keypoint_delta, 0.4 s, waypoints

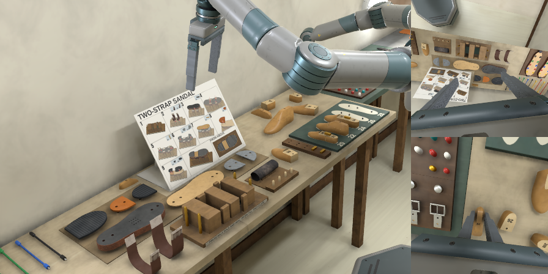R 420 980 2341, 0 100 0, -67 0 -74, 28. L -50 511 1363, -18 98 9, -44 0 -90, 128. Base. Camera 1001, -4 46 89, 100 8 0

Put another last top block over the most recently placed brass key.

R525455415498499496504499503 L501500499499499501499499501
